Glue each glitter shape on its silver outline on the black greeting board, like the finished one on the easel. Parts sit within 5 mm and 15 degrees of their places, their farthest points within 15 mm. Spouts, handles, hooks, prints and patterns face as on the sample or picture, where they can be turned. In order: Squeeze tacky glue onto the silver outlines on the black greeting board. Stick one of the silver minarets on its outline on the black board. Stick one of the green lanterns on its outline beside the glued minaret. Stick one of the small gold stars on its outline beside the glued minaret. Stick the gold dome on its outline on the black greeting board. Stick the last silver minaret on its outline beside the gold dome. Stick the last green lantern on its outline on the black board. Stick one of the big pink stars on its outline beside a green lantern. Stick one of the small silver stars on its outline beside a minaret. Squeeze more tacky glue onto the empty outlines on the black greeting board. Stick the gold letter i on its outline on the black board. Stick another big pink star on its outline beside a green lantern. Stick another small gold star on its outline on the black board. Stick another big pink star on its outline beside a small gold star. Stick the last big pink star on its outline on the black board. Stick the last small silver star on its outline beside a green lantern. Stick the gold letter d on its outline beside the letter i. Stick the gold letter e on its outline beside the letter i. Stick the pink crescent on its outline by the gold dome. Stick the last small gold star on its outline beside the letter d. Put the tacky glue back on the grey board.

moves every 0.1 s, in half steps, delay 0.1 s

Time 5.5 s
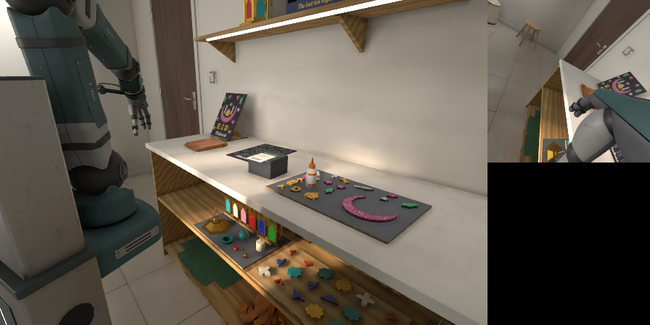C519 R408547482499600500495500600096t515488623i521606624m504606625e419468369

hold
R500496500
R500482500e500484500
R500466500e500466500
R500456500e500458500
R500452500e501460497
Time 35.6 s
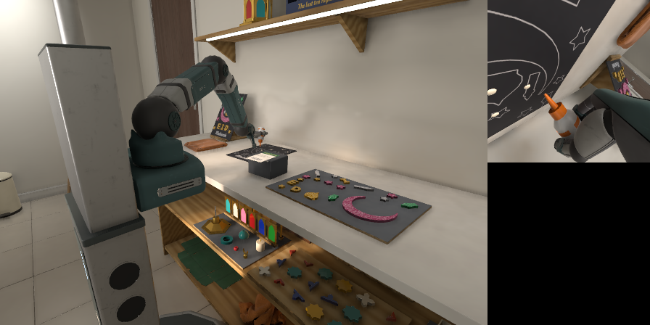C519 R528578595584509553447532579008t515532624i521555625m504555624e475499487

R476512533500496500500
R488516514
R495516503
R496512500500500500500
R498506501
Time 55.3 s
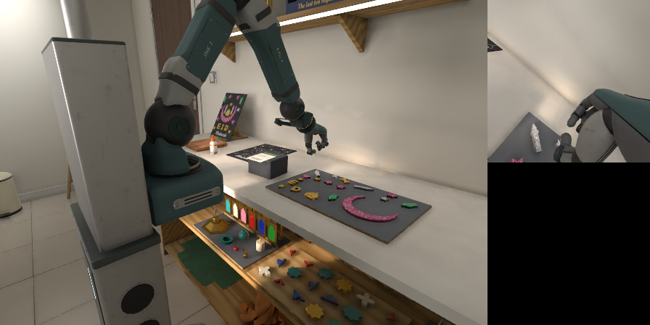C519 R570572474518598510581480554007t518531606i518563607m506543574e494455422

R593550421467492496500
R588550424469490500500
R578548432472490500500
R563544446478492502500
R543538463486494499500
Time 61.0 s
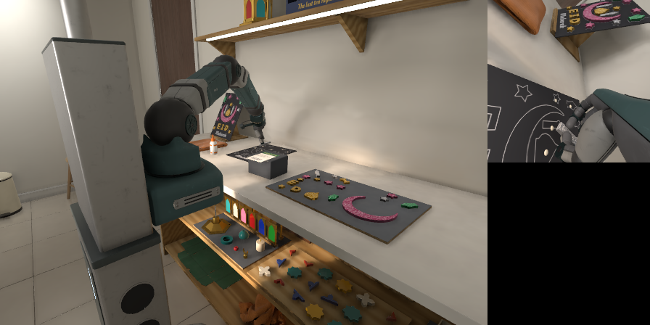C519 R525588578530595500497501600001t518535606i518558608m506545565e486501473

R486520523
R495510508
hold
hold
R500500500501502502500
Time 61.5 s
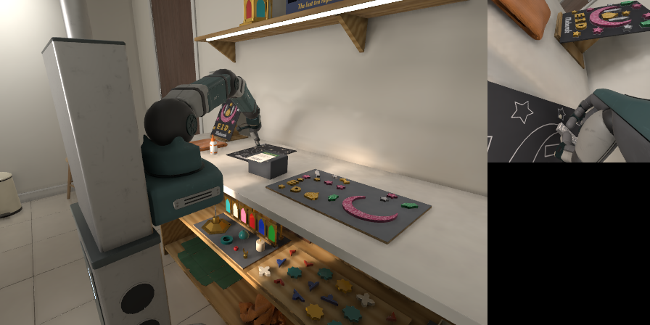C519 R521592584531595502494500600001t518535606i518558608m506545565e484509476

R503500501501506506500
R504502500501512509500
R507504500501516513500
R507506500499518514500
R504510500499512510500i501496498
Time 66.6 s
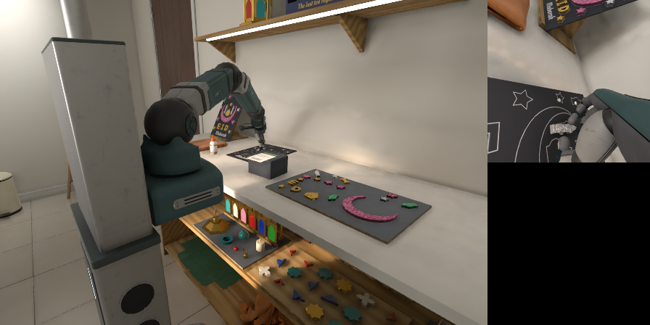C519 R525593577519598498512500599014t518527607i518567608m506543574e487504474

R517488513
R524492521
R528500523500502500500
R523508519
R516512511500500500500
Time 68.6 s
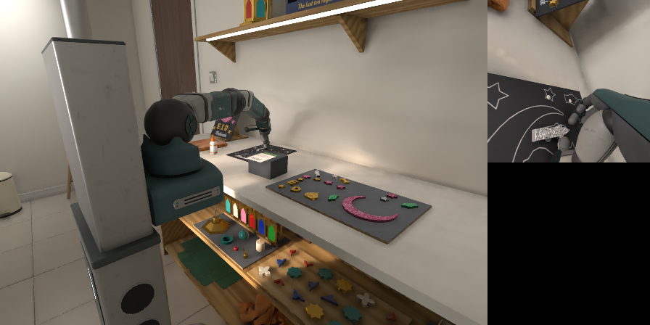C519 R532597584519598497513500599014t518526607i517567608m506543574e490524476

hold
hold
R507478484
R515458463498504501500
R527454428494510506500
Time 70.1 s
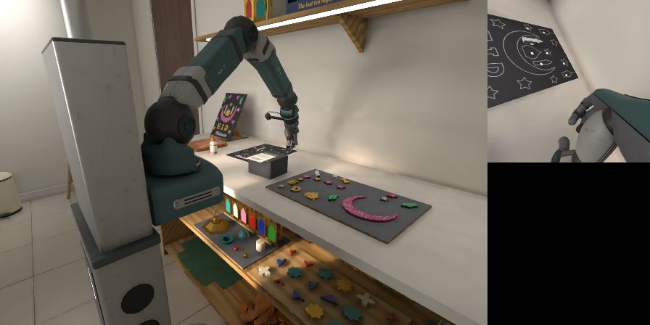C519 R555581521499597477546521586014t518526607i517567608m506543574e499476451

R552486380490526511500
R552488380491528512500
R554488379491530512500
R557488380491530512500
R557490380491530512500
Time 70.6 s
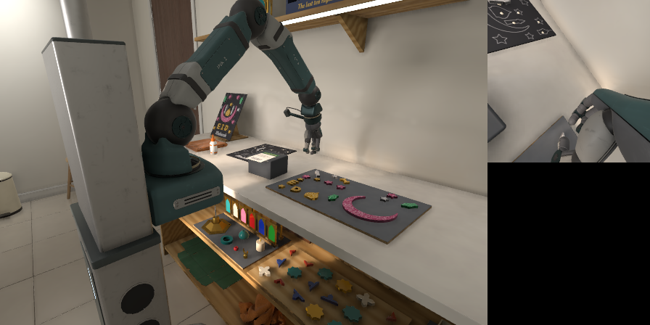C519 R567577489482594472564533569014t518526607i517567608m506543574e504468437

R557492380494530513500
R559492381494532513500
R561492380494532513500
R561492380494532513500
R561492380497532514500
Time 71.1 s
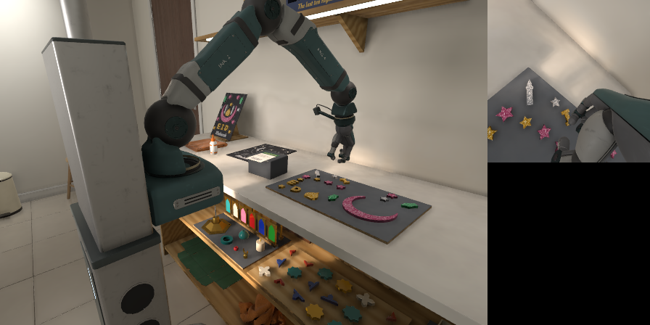C519 R581575457462589475577545545014t518526607i517567608m506543574e512467424

R560494383497532514500
R561496384497532514500
R561498387497530514500
R556498399497526511500
R546502417498522508500
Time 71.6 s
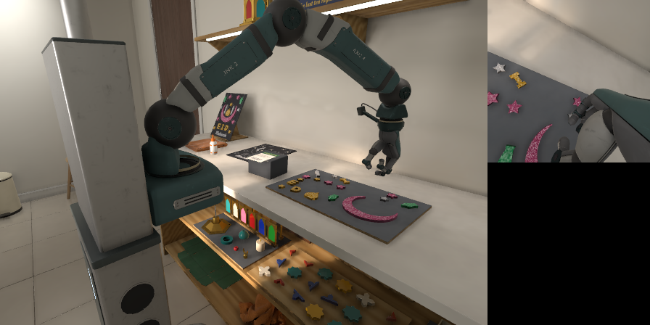C519 R597573426445583486580556520014t518526607i517567608m506543574e523475411

R533512438499516505500
R523518461500510504500
R512512481
hold
R498500501500500500500
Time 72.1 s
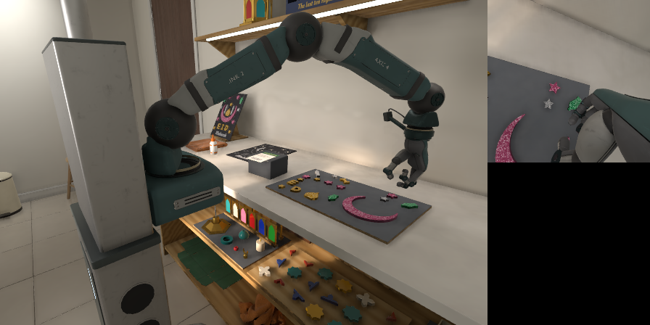C519 R604576414440580492579560511014t518526607i517567608m506543574e530483404

hold
hold
Rt500496505i499508504m499501505
Rt500479514i499528508m498510522
Rt499457512i501543506m497545540
Rt496446497i503549496m498578530
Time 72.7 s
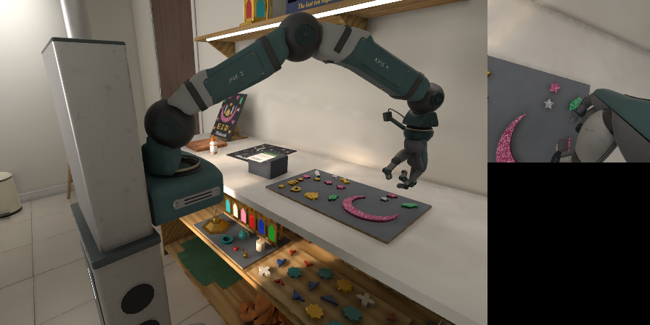C519 R603576415440580492579560511024t518521612i516576613m506544581e530483404

Rt495458489i505535492m497576512
Rt497476486i504521491m502549494
Rt501492493m501519493
Rt502496496i501504498
Rt501498498i503495506m501494508
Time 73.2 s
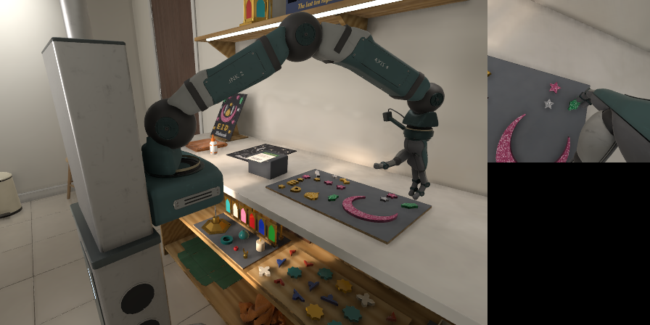C519 R603576415440580492579560511096t514465608i521628607m503628609e530483404

Ri505504499m500494508
Ri504506497m500494508
Ri502510493m500492508
Ri501507494m500490507
Ri501506495m500488507
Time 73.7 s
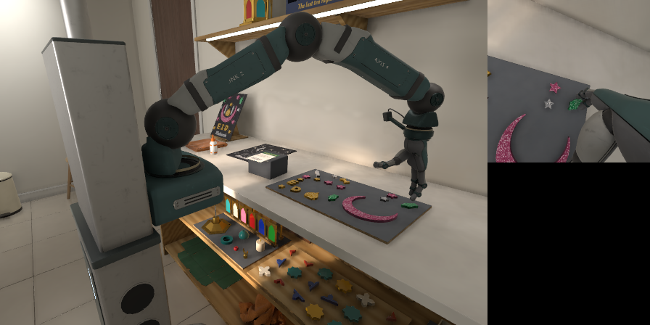C519 R603576415440580492579560511096t515464607i525634605m504623618e530483404

Rm500491504
hold
hold
hold
R499506498
R499512498500502500500
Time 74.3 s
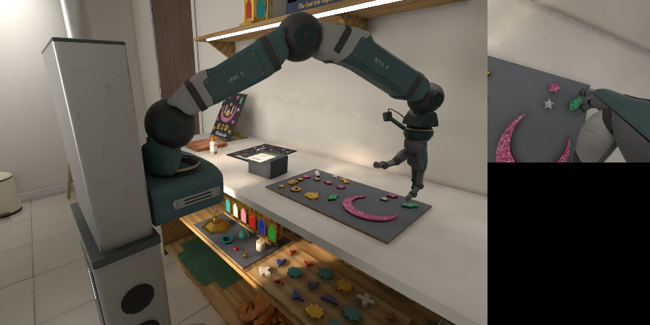C519 R603576415440580492579560511096t515464607i526640600m504610625e530483404

R497516499
R497518499
R497518499500502500500
R499518498
R499516498
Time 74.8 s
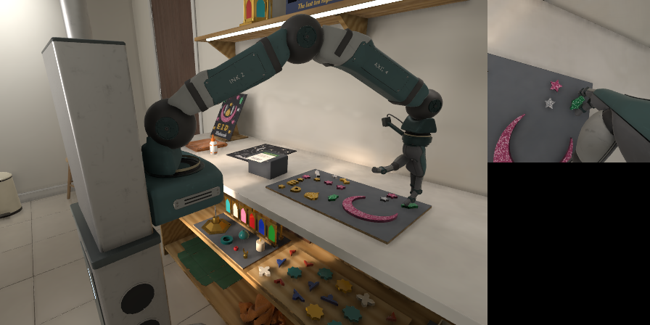C519 R603580414440580493579560509096t515464607i526640600m504610625e531485404

R500510500
R500504500
R499502503
R500500507500510500500
R500500512500524500500
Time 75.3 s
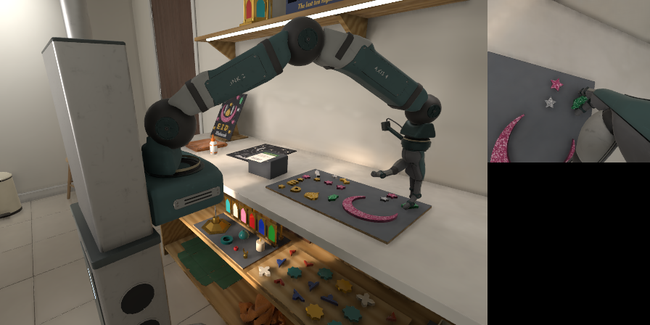C519 R603583414440580493579560509096t515464607i526640600m504610625e532486404

R501500518500538500500
R503500524500548500500
R505500527500552500500
R507500528500556500500
R511500526500558500500
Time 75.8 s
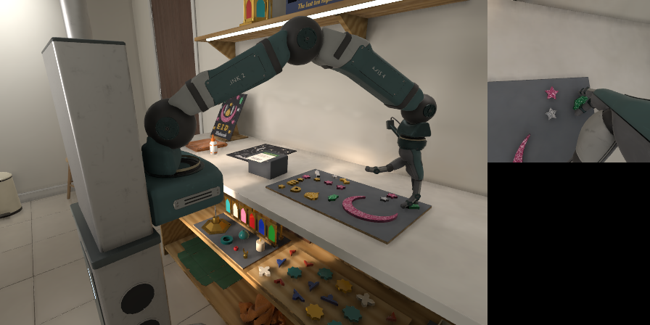C519 R603583421442580515577560480096t515464607i526640600m504610625e531485406

R514500524500558500500
R518500522500556500500
R521500523499556498500
R523500519499558498500
R524500516500558500500
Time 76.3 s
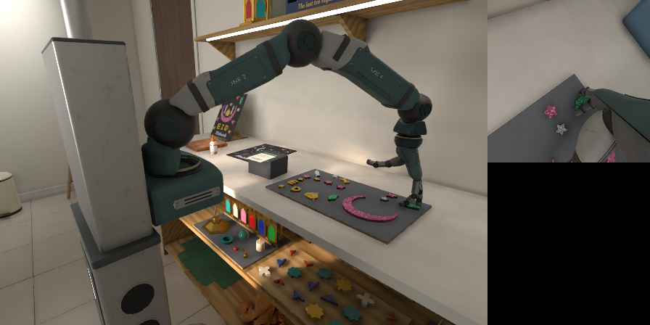C519 R608583428458580543555560443096t515464607i526640600m504610625e532486408

R524500513500558500500
R526500512500558500500
R528498509500558500500
R528500504500554500500
R523500503500544500500
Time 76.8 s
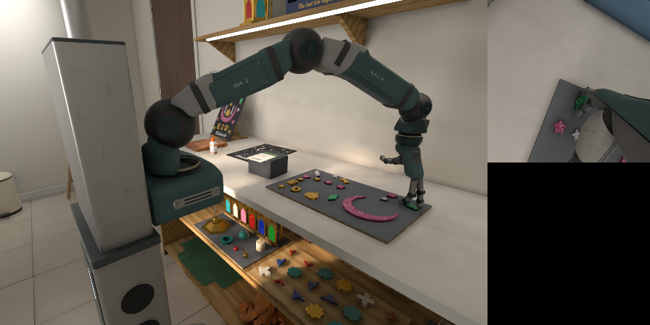C519 R617582432487580559516560422096t515464607i526640600m504610625e533490410

R516500500500532500500
R509500499499518498500
hold
hold
hold
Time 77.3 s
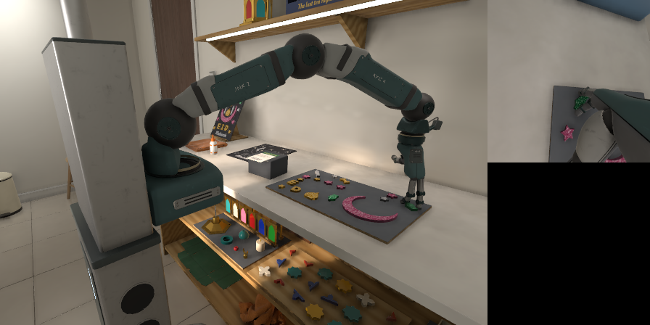C519 R621583433503580560496560420096t515464607i526640600m504610625e535493410

R500488500500500500500
R500476500
R500474500
R500480500
hold
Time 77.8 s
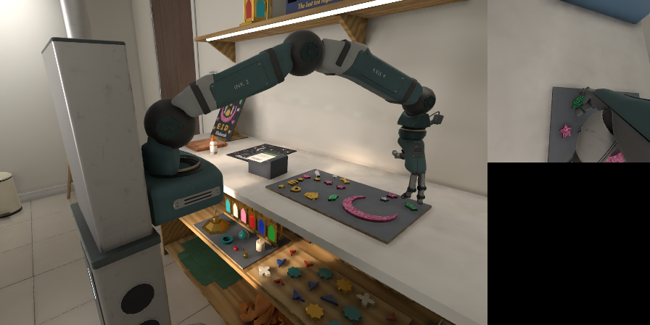C519 R621578433503580560496560420096t515464607i526640600m504610625e534491410

R500496500
hold
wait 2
Rt501502502i498496505m500493500
Rt501509508i494485513m500469496
Rt501516513i491473520m501444477
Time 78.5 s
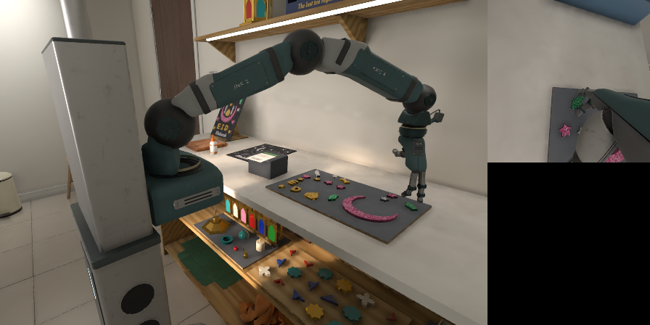C519 R621577433503580560496560420096t515464608i525639602m504606625e533490410

Rt499520513i491471518m502444455
Rt501517509i494478511m502465458
Rt502510505
Rt500505502
Rm500499494
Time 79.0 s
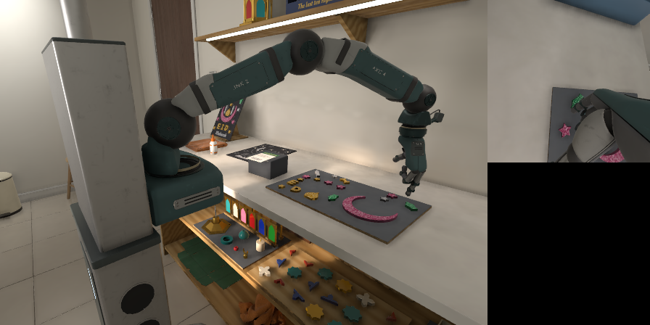C519 R621577433503580560496560420073t517486623i515606623m506544580e533490410

hold
R499496498t499508501i500490502
R500480496501496497500t499514502i500481497
R500466493500488496500t500514501i500483495
R498478485501474490500t500510501i500485487
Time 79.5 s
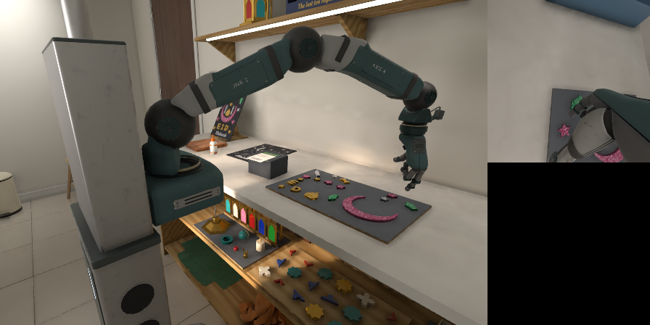C519 R621574432503580560499560420056t515496624i515591624m506543575e533489410

R497500479500462484500i501488486
R497512476499456482500t500502499i501489489
R498514478498454480500i502490494
R499514479495456480500t500503494i501491498
R498516480492456479500t501509488i501495500
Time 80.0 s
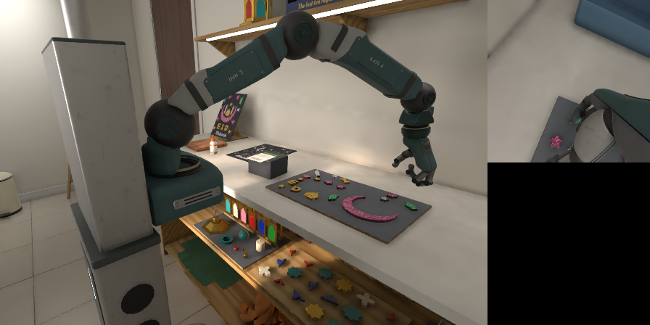C519 R620575427492581558538556426039t515504625i517572607m506543575e529482406

R499516479490456480500t501512483i501495501
R499516479489456481500t500511486i500496501
R498518480488456479500t500509492i500496500
R498516480486458480500t501508497
R499516482484458481500t501507499
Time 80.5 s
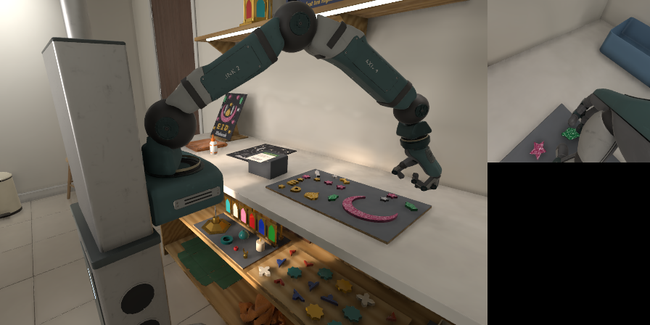C519 R619580421486588545574539446020t516519607i517566608m506543574e527478404

R499518482483458480500t500504498i501494497m500500499
R499518482481460479500t500502500i500499500m501500500
R497516483481460479500t501503500
R498516485479460480500t501504500m500500501
R498518485477462481500t501504499i501497499m500501500
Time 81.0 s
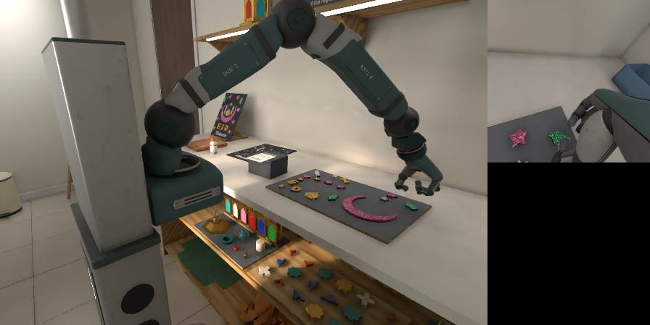C519 R619585415491597523596515475012t517526606i518564608m507543574e526477402

R499516487479468484500t500502500i500501500
R499514491483474487500
R499520494488482491500
R500522496491488493500
R501516497
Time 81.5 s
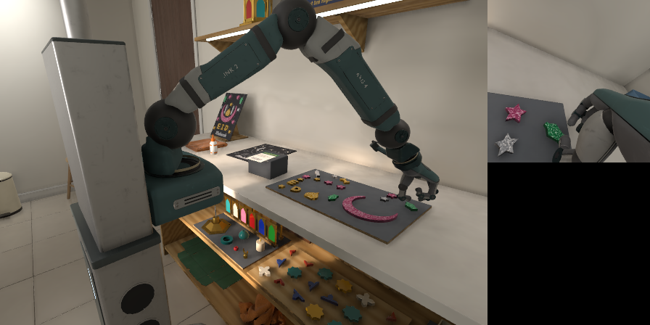C519 R619590412499600506600501499010t517529606i518565608m507544574e526477402

hold
hold
hold
R500506500504508500500
R499512498510514501500
R499516498509512499500
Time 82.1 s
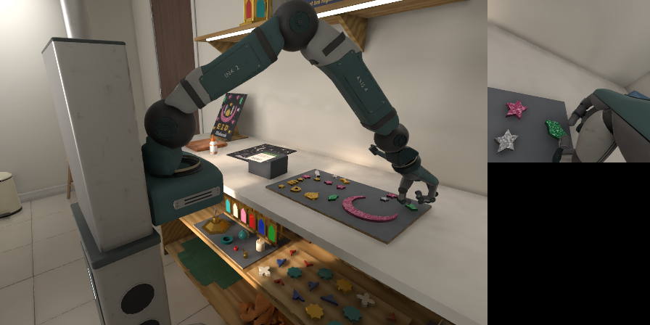C519 R619592412500600506600500498010t517529606i518565608m507544574e527478401

R499514498506508499500
R499512498
R502510499
hold
R500502500
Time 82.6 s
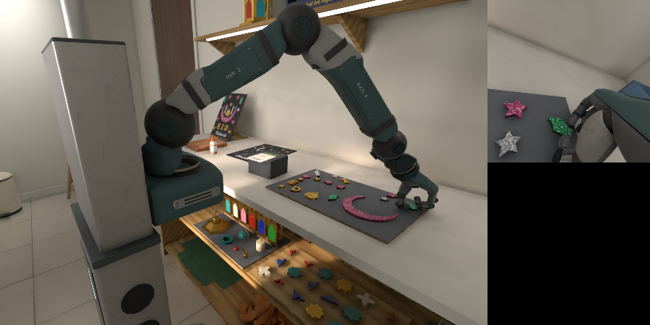C519 R619596411501599511600500491010t517529606i518565608m507544574e529480401

hold
hold
Rt500505500i500495500
hold
Ri500495500
Ri500495500
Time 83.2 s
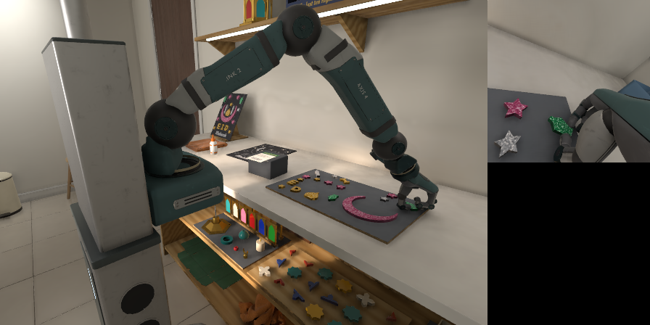C519 R619596411501599511600500491005t517533607i518561608m507544574e529481401

Rt500497500i500499500
Rt500499499i500498498m500500499
Rt501501498i501497498m500500497
Rt501503498i501496498
Rm500500497
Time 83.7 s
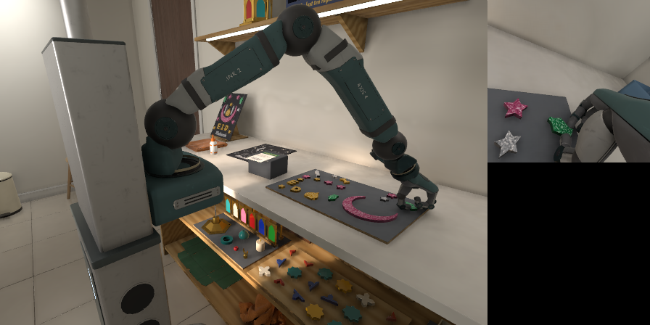C519 R619596411501599511600500491004t518532606i518559607m507544572e529481401

Rm500500497
Rt499501500i500497499m500500497
R500496500m500500497
R496474500
R487450498
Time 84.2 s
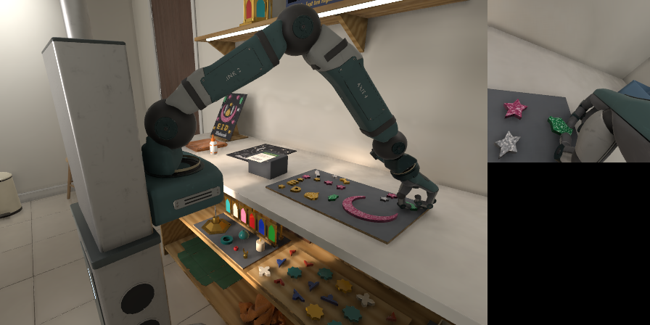C519 R619595411501599511600500491004t518533606i518559608m507544568e529480401

R463432496
R436424494
R419426493501502502500
R413432491
R420442492m500500501
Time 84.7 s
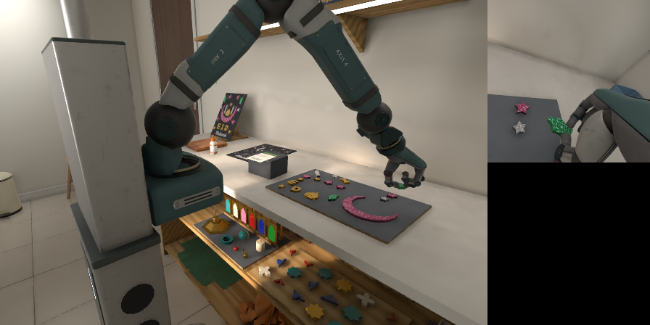C519 R605576410501599511600500490004t518533607i518559608m507544567e515464400

R433454493m499500500
R449466496t500502499i501496498m500500499
R464476498t500503498i501495498m500500498
R481488500
R493498500t500502499i501497499
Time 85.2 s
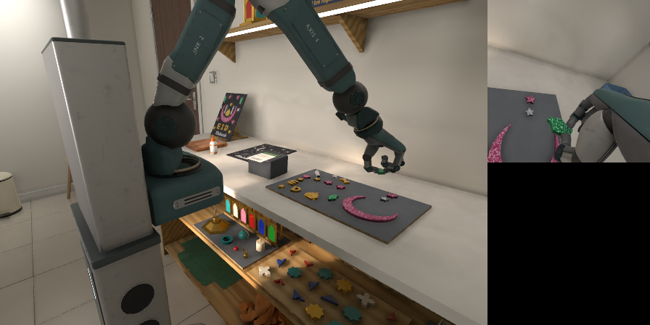C519 R590566409501599511599500490004t518533607i518559608m507544566e498453399

Rm500500501
hold
Ri500496498m500500502
B500500496
B499500489
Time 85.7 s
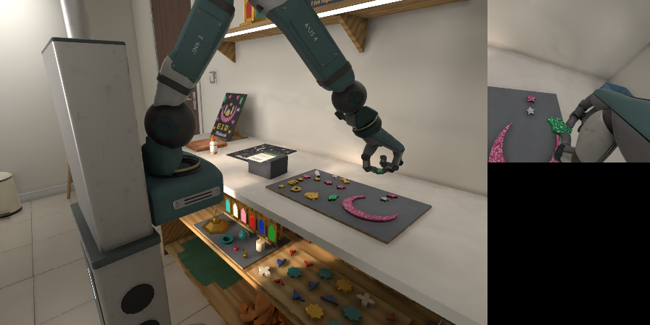C519 R590566409501599511599500490004t518533607i518559608m507544567e497452399

B498500481
B498500473
R501498497500500500500 B498500465
R502500499 B497500458
B496500452
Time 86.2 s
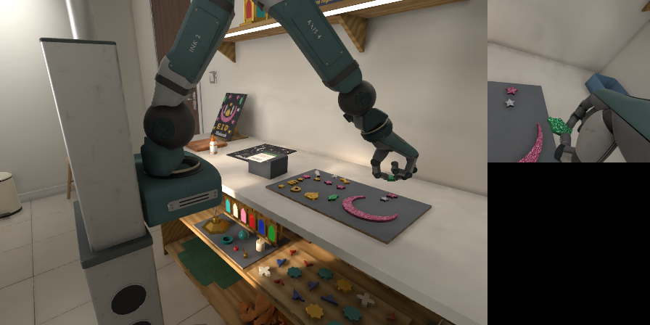C519 R590566394502599511598500480004t518533607i518559608m507544568e497452394

B495500446
B495500440
R499500498 B495500435
B495500431
B494500427
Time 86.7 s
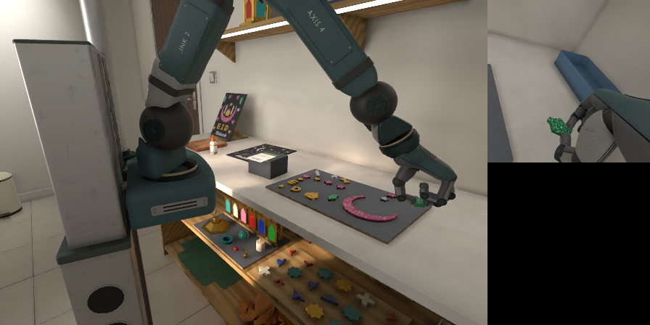C519 R585566360504599510591500459004t518533607i518559608m507544568e495452382

B494500423
B494500420
B494501419
B493501418
R499498498 B493501417
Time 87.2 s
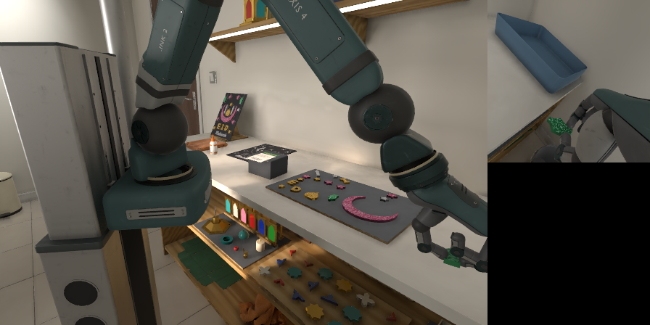C519 R568566318507599508575500434004t518533607i518559608m507544568e489452366

B493500418
B494500419
B494500421
B494500423
B494500427
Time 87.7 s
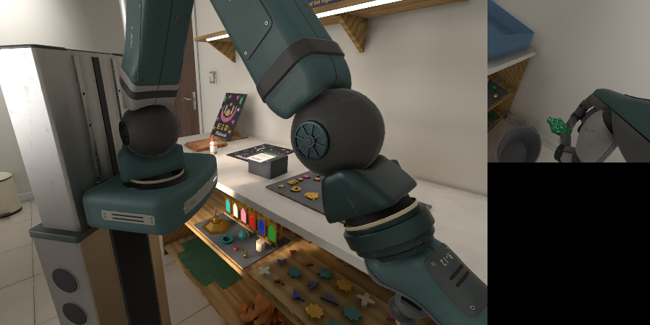C519 R538566283509599506551500414004t518533607i518559608m507544568e477452353

B494500430
B495500436
B495500441
B496500447
R500500500 B496500453
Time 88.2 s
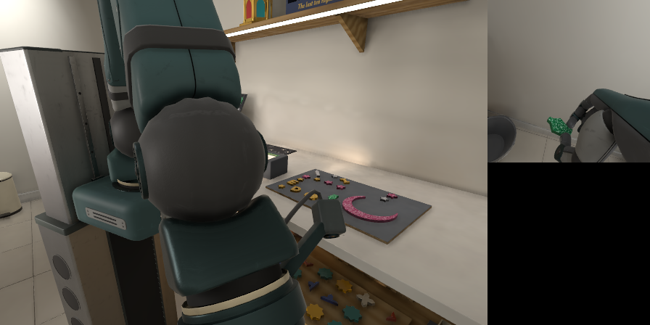C519 R506566262510599503528500404004t518533607i518559608m507544568e464452344

B497500460
R501500502 B497500467
B498500475
B498500482
R502500499 B499500490
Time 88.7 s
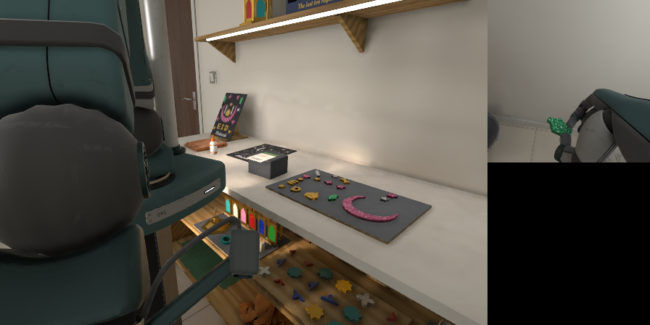C519 R488566254511599502516500401004t518533607i518559608m507544568e456452341

B499500497
B495500500
B488500501
R497498502 B481500500
B475500500
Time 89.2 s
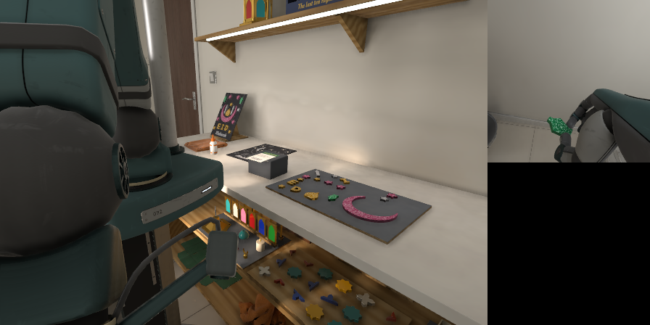C519 R485566256511599502515501401004t518533607i518559608m507544568e454452342

B468500499
B462500499
B456500499
B451500499
B446500499
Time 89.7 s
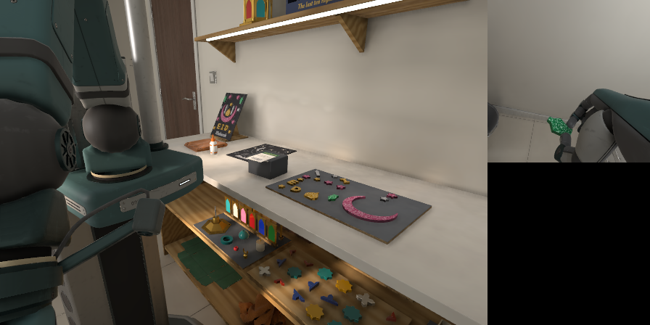C519 R468566268511599502515501401004t518533607i518559608m507544568e439452354

B442500499
B438500500
B434500500
B432500500
B430500500
